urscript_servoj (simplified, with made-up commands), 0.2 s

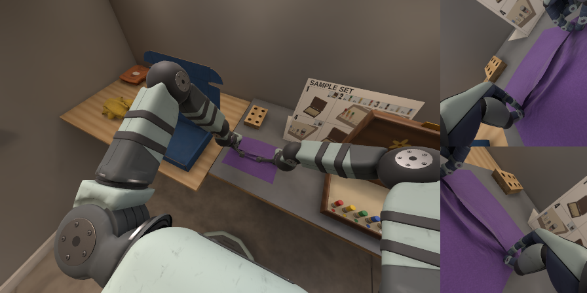R joints 102 8 48 93 45 27 -5, 545 -56 14, 0 0 -100, 100 -1 0, 0, tips 13 34 103, 14 46 103, 6 38 53, -9 36 47. L joints 114 10 21 101 14 22 -16, 550 136 14, 0 0 -100, -99 15 0, 0, tips 13 -32 103, 15 -45 104, 5 -37 53, -9 -36 47. Torso joints 787. Base. Head 24 55. Camera 122 30 649, 52 23 -82, 41 -91 0
right: servoj([1.7825, 0.1408, 0.8296, 1.6312, 0.7878, 0.4727, -0.0949])
right: rq_move(255)
right: set_thumb([0.013, 0.034, 0.103])
right: set_index([0.014, 0.046, 0.103])
right: set_middle([0.006, 0.038, 0.053])
right: set_ring([-0.009, 0.036, 0.047])
left: servoj([1.9827, 0.1787, 0.3685, 1.7554, 0.2450, 0.3870, -0.2809])
left: rq_move(255)
left: set_thumb([0.013, -0.032, 0.103])
left: set_index([0.015, -0.045, 0.104])
left: set_middle([0.005, -0.037, 0.053])
left: set_ring([-0.009, -0.036, 0.047])
set_torso([0.787])
set_base([0.000, 0.000, 0.0000])
set_head([0.4198, 0.9600])

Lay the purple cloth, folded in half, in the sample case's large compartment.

right: servoj([1.7945, 0.1417, 0.8356, 1.6399, 0.7977, 0.4676, -0.0878])
right: set_thumb([0.014, 0.042, 0.099])
right: set_index([0.015, 0.039, 0.101])
left: servoj([1.9975, 0.1805, 0.3703, 1.7639, 0.2498, 0.3805, -0.2779])
left: set_thumb([0.014, -0.042, 0.100])
left: set_index([0.016, -0.035, 0.100])
set_base([0.000, 0.000, 0.0001])
